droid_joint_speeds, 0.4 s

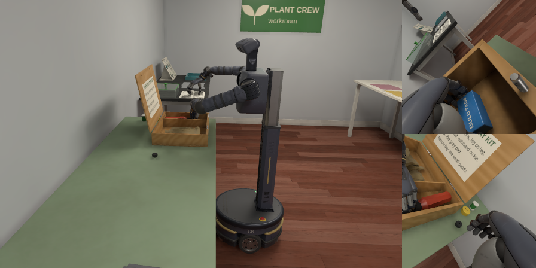R joints 84 98 -85 96 120 -52 -43, 460 -502 1012, 12 7 -99, 85 51 14, 72, tips 15 3 125, 21 90 125, 4 90 126, -13 91 122, -27 91 109. L joints 67 -8 -94 72 68 -40 -8, 433 -264 833, 9 -9 -99, -2 100 -9, 66, tips 15 -7 125, 21 -88 125, 4 -88 125, -13 -83 122, -28 -84 109. Torso joints 692. Base. Camera 275 2169 1588, 4 -94 -33, -100 -5 2

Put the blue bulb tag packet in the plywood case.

[0.00, 0.00, 0.00, 0.00, 0.00, 0.00, 0.00, 0.25, 0.000, 0.000, 0.000, 0.000, 0.000, 0.000, 0.000, 0.000, 0.000, 0.000, 0.000, 0.000, 0.000, 0.000, 0.000, -0.01, -0.01, -0.01, -0.02, 0.00, 0.01, -0.01, 0.47, 0.000, 0.000, 0.000, 0.000, 0.000, 0.000, 0.000, 0.000, 0.000, 0.000, 0.000, 0.000, 0.000, 0.000, 0.000, 0.000, 0.000, 0.000, 0.000]
